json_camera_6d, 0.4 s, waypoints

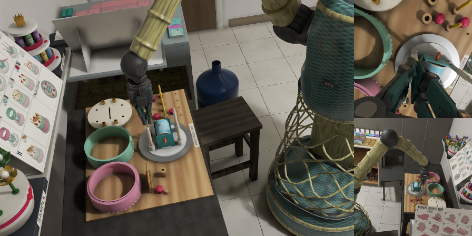R -111 -4 1416, 11 71 69, 98 -19 5, 6. Camera 1104, -11 -71 -69
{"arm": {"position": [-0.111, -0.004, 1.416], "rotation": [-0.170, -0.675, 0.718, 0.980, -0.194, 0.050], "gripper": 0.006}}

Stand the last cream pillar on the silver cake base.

{"arm": {"position": [-0.112, -0.004, 1.416], "rotation": [-0.170, -0.676, 0.717, 0.980, -0.194, 0.050], "gripper": 0.022}}
